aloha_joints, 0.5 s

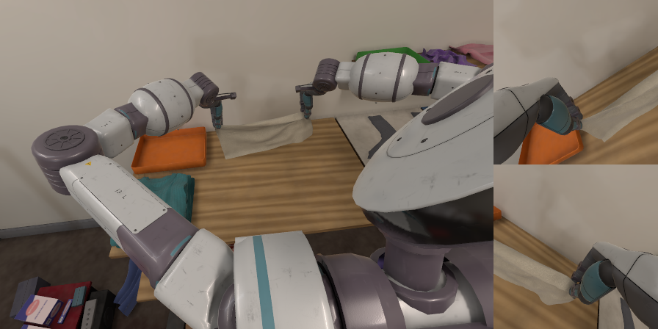R joints 123 32 -102 89 63 -63 63, 883 -78 1026, 0 -1 -100, 100 3 0, 0, tips 21 45 153, 30 62 155, 6 59 152. L joints 127 52 -107 92 69 -55 50, 865 301 1031, 0 0 -100, -100 -2 0, 0, tips 22 -49 154, 31 -65 156, 7 -59 153. Torso joints 456. Base. Camera -30 212 1660, 71 -1 -71, -8 -99 -6
[2.217, 0.905, -1.869, 1.606, 1.207, -0.960, 0.877, 0.00, 0.022, -0.049, 0.154, 0.031, -0.065, 0.156, 0.007, -0.059, 0.153, 2.145, 0.567, -1.781, 1.545, 1.103, -1.091, 1.107, 0.00, 0.021, 0.045, 0.153, 0.030, 0.062, 0.155, 0.006, 0.059, 0.152, 0.456, 0.000, 0.000, 0.000]

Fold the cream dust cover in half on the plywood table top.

[2.201, 0.812, -1.868, 1.428, 1.275, -0.919, 0.784, 0.00, 0.027, -0.090, 0.134, 0.028, -0.035, 0.142, 0.007, -0.051, 0.148, 2.131, 0.491, -1.774, 1.359, 1.154, -1.041, 0.997, 0.00, 0.026, 0.084, 0.135, 0.028, 0.036, 0.142, 0.007, 0.051, 0.147, 0.455, 0.000, 0.000, 0.000]
